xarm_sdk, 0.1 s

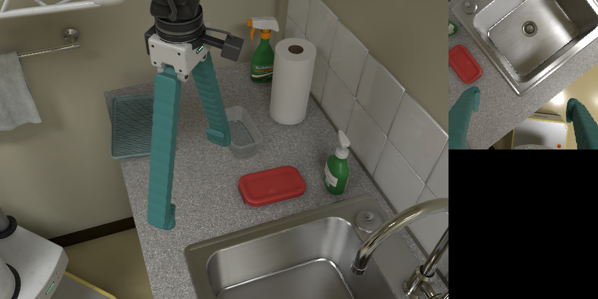R 685 222 305, 0 0 -100, 0 -100 0, 190. Camera 979 -234 955, -31 61 -73, 90 44 0
arm.set_servo_cartesian([685.1, 221.6, 304.5, 180.0, 0.0, 0.0])
arm.set_gripper_position(850)

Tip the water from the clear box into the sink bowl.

arm.set_gripper_position(671)
